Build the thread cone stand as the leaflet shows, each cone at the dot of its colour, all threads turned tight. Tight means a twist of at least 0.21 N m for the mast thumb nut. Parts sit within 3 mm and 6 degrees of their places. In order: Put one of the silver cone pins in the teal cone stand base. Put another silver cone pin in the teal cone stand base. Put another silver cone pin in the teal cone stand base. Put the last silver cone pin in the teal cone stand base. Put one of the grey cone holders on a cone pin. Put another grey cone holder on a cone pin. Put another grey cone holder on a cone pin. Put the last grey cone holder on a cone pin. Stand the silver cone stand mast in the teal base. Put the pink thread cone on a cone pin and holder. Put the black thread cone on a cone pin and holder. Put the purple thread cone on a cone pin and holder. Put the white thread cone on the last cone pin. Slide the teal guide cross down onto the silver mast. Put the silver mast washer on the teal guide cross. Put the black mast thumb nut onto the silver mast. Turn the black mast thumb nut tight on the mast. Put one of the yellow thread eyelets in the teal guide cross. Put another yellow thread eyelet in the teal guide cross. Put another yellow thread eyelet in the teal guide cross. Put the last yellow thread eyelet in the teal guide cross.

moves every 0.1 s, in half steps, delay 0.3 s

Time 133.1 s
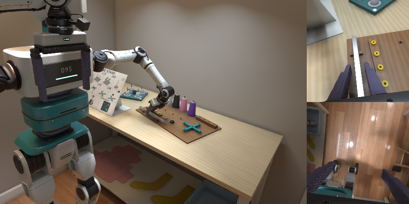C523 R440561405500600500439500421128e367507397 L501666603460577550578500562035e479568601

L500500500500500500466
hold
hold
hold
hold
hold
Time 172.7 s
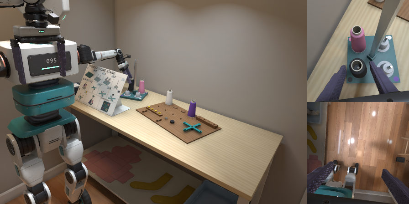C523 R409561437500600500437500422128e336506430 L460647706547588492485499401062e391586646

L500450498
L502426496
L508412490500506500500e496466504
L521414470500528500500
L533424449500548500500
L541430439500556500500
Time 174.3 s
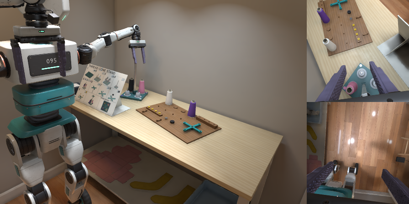C523 R410561437500600500437500422128e336506430 L479597675520589458410500456062e419554647

hold
hold
B501500501
B509500509
B523500523
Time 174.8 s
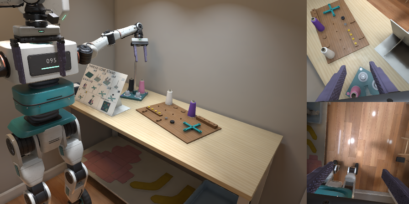C523 R409561437500600500437500422128e336506430 L481594672517588456407500464062e424552645

L502502500 B538501537
R508504496 B549502547
B554503552
R502500502 B551503550
L498500502 B543502543
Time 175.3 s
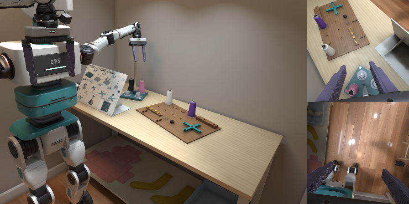C523 R422561435501600500442500418128e350506423 L478594675520588457409500458062e424552644

B530501530
L498500502 B515500515
R494498501 L500500500 B508500497
B516500480
B532499465
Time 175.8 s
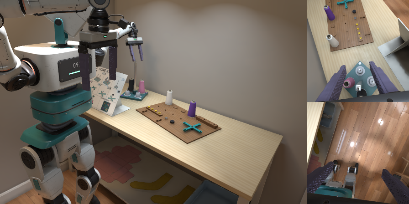C523 R461561434500600500457500410128e390506409 L474595680527588461418500443062e425552640

R508504491 L512500492 B546498454
B553498448
B552498449
B544498456
B532498468
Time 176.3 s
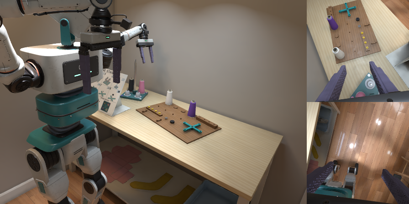C523 R464561421500600500449500414128e392506403 L501595665523588459413500451062e448552629

B516499483
R498498506 L494500506
hold
hold
L502500498
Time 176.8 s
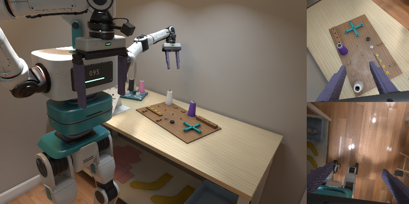C523 R469562399500600500437500422128e394506392 L541595635516589456407499464062e483552608

hold
hold
hold
hold
L504502498
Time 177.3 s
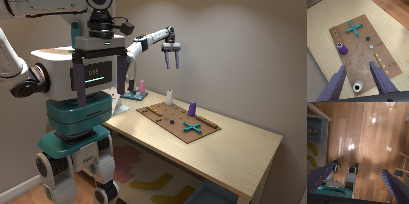C523 R468561400500600500437500422128e394506393 L539595636517588456407500464062e482552609

L516518488
L534536474e492514506
L551554461e496518504
L563568451
L571576447
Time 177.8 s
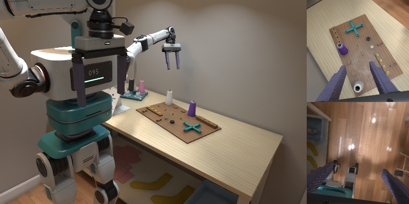C523 R468561400500600500437500422128e394506393 L541596635517588456407500464062e482553609

L573578445
L573578445
L573578445
L569574447
L563566453
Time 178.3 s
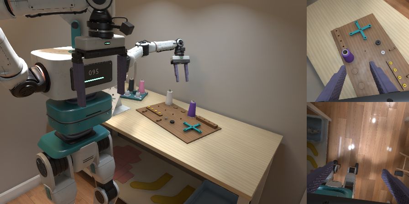C523 R468561400500600500437500422128e394506393 L558615622517588456407499464062e486561609

L544556469
L524544486
L508524496
L502506500
hold
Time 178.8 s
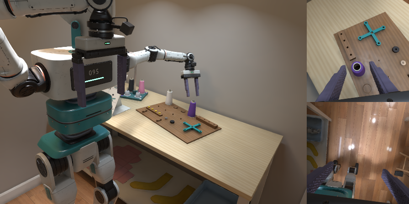C523 R468561400500600500437500422128e394506393 L576635608516588456407499464062e499566603

hold
hold
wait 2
Le502484500
Le502478498
Le504476498
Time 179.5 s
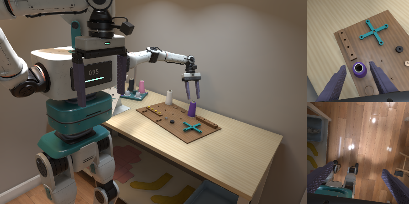C523 R468561400500600500437500422128e394506393 L577638608517588456407500464062e500567603

Le506476496
Le506472496
Le514464488
Le516456486
hold
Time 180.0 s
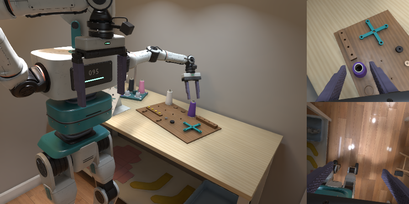C523 R468561400500600500437500422128e394506393 L577638608517588456407500464062e500566603

Le508482492
L500502500
hold
hold
hold
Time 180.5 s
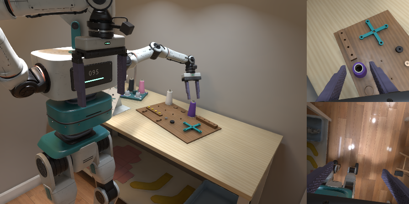C523 R468561400500600500437500422128e394507393 L577638608517588456407500464062e503560601

L498502502502498500500
L498506502
L498510500
L500512500
L500512500
L500510500
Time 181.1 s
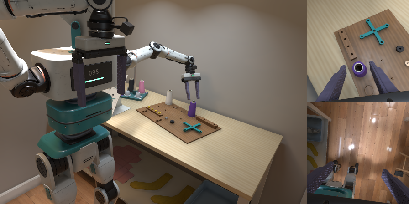C523 R468561400500600500437500422128e394507393 L577639608517588457407500463062e502559601

L500510500
L500510500
L500510500
L500510500
L500512500
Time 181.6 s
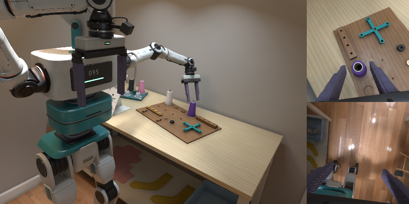C523 R468561400500600500437500422128e394507393 L577642608517588457407500463062e503560600

L500512500
L500510500
L500510500
L500510502
L500510502
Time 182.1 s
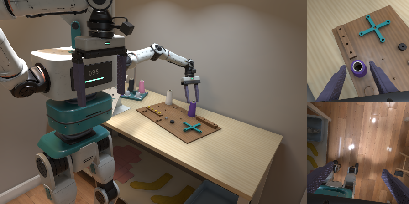C523 R468561400500600500437500422128e394507393 L577645608517588457407500463062e504562600

L500512500
L500512498
L500510500
L500510500
L500508500
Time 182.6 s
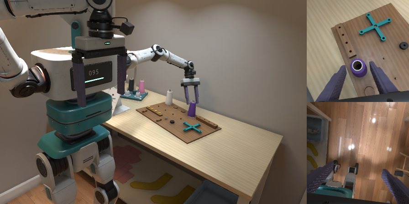C523 R468561400500600500437500422128e394507393 L577648608517588457407500463062e505563599

hold
hold
L498500500500500500460
L500500500500500500460
L500500502500500500460
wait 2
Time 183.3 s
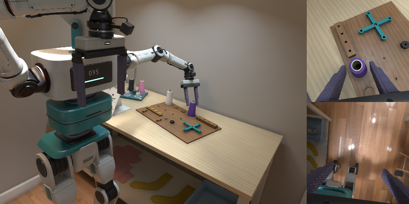C523 R468561400500600500437500422128e394507393 L576650608517588457407500463062e506564599

hold
L500500498500500500460
L500500500500500500490
L500500500500500500490
L500500500500500500490
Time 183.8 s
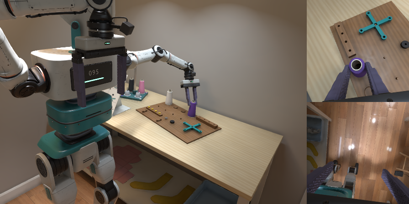C523 R468561400500600500437500422128e394507393 L576650608517588457407500463041e506564599

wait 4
L500474500
L496446502
L472430508500496500500
L442432515498494500500
L414448521498492500500
L394470527498490500500e398440525
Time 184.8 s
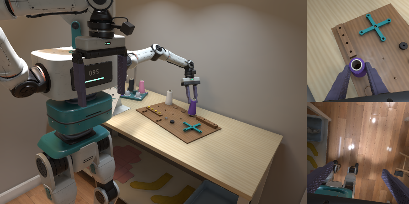C523 R468561400500600500437500422128e394507393 L576644608517589457407500463041e504561600

L384480530498490500500e396452519
L382482532498490502500e400460509
L384480532500490502500e406464501
L384480532500490502500e408468493
L384480530498490502500e412474489
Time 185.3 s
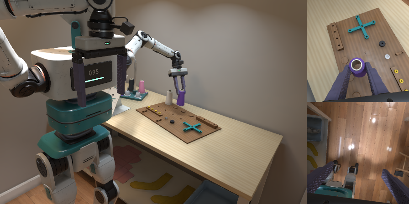C523 R468561400500600500437500422128e394506393 L552632615522588459411501455041e478543608

L386482530498490502500e422474483
L394484527498492502500e472444470
L404484523500492502500e523420460
L418484525502492502500e539432463
L428486523500494500500e532460476
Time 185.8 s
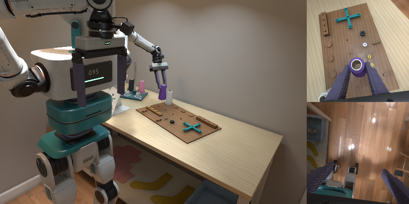C523 R468561400500600500437500422128e394506393 L520627623525588461416500446041e452535605

L450490515500496500500e520480488
L480496506
hold
hold
hold
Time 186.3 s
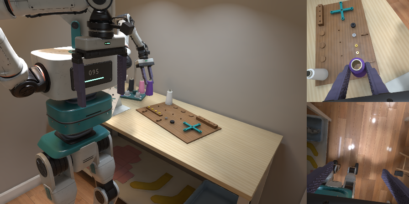C523 R468561400500600500437500422128e394506393 L499623629528588463420500440041e457520597

B496500500
B487500500
B475500500
B464500500
B454500500
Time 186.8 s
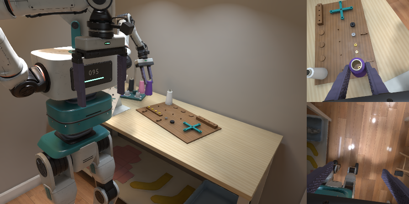C523 R468561401500600500437500422128e394506393 L498623629527589463420500440041e457520598

B446500500
B441500500
B438500500
B438500499
B441500499
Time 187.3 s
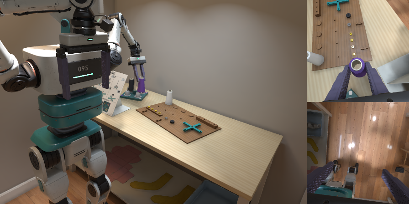C523 R451561414500600500437500422128e377506407 L481623643527589463420500440041e441520611

B445500500
B452500500
B461500500
B472500500
B484500500
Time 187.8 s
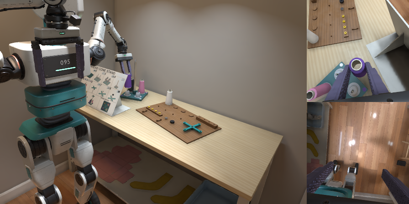C523 R425561435500600500437500422128e351506428 L455623664528589463420500440041e415520632

hold
hold
hold
hold
hold
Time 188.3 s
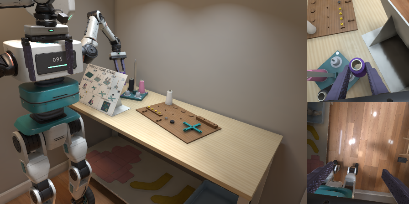C523 R414561444500600500437500422128e340506436 L444623673528588462420500440041e404520641

hold
hold
L512502518e520510508
L527506536e540526519
L537510549498500498500e540542527
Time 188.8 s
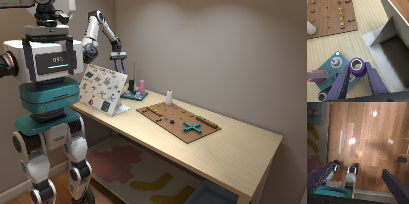C523 R415561444500600500437500422128e341506436 L445623672527589463420500440041e404520640

L539514551
L527522536
L512530518502500498500e500532516
L502520506e490516508
Le494504502
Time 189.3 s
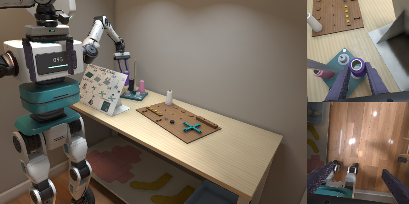C523 R415561444500600500437500422128e341506436 L452625682528588461420499441041e413529646

hold
hold
L500516500
L500536500
L502548500
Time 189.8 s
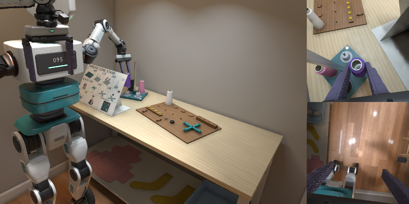C523 R414561444500600500437500422128e341507436 L454629684529588462420501441041e412533648

L500552502
L500548500
L500540500
L498530500
L500520500
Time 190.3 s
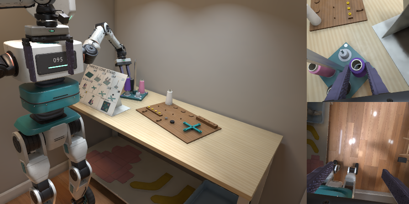C523 R415561444500600500437500422128e341506436 L454639684529588462420501441041e413539651

L500510500
hold
hold
hold
L500500500500500500522
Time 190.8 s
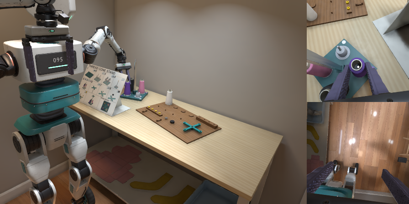C523 R415561444500600500437500422128e341506436 L454647684529588462420501441041e414544652

hold
hold
hold
hold
hold
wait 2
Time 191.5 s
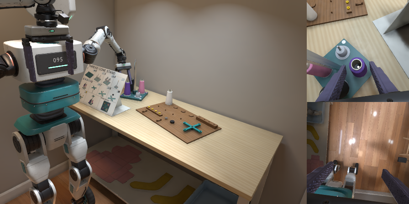C523 R415561444500600500437500422128e341506436 L454647684529588462420501441063e414544652

L500472500
L500440500
L502412496
L510396484
L529404458502496502500
L549426431504492506500
L563458413504490506500
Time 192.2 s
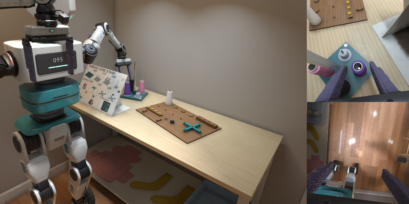C523 R415561444500600500437500422128e341506436 L454635684529588462420501441063e413536649

L571486405504490506500
L579498407504490506500
L589500417504490506500
L601502438506490506500
L613502460506490506500
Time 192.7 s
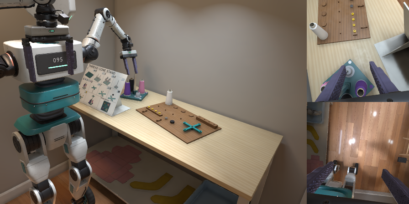C523 R414561443500600500437500422128e341506436 L468618665526591469424500435063e419513634

L622502484504490504500
L624502502504492504500
L626502512504492504500
L626502516504492502500
L624514516504492502500
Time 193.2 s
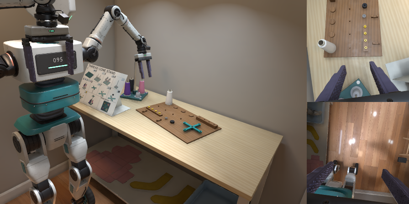C523 R415561443500600500437500422128e341506436 L497619650523595477431499428063e438511623

L616530514506492504500
L588560513504494502500
L556580511502496498500
L528574510
L510554506
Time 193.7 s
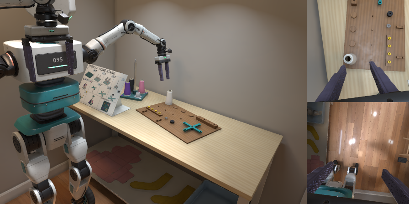C523 R414561444500600500437500422128e341506436 L531622653519597482436498423063e462532622

L504528502
L502508502
hold
hold
hold
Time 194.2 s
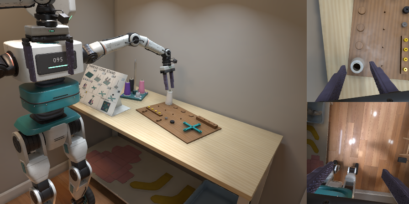C523 R415561444500600500437500422128e341506436 L539639654520597483438499422063e467548625

hold
hold
hold
L502500500
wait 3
L500502500
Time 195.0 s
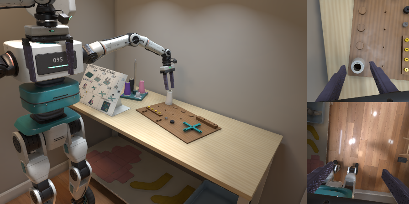C523 R414561444500600500437500422128e341506436 L539639654520597483437500422063e467548625

L500506502502500500500
L498510504
L500512502
L500512502
L500510502
L500512500
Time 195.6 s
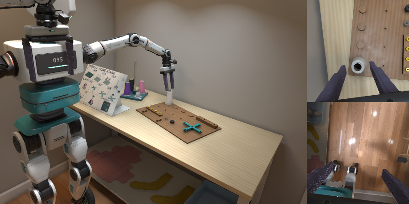C523 R415561444500600500437500422128e341506436 L539641654520597484437500422063e467549625

L500512500
L500512500
L500510500
L500510500
L500512500
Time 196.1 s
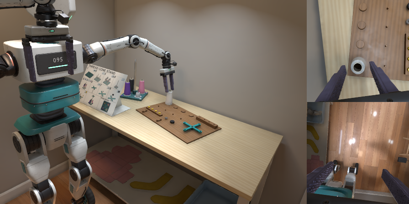C523 R415561444500600500437500422128e341506436 L539644655520597484437500422063e468551626

L500512500
L500512500
L500512500
L500510500
L500510500
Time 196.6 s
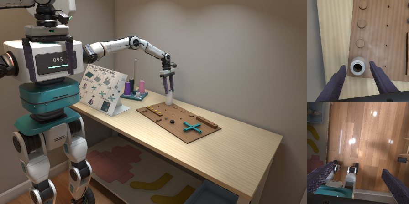C523 R415561444500600500437500422128e341506436 L539647655520597484437500422063e468553626

L500510500
L500508500
hold
L500502500
hold
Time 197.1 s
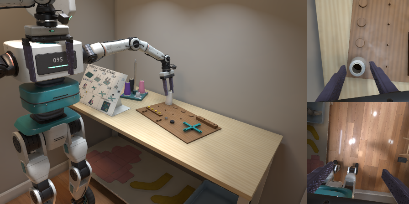C523 R415561444500600500437500422128e341506436 L539650655520597484437500422063e468555627

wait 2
L500500500500500500460
L500500500500500500460
L500500500500500500460
hold
L500500500500500500460
L500500500500500500490
L500500500500498500490
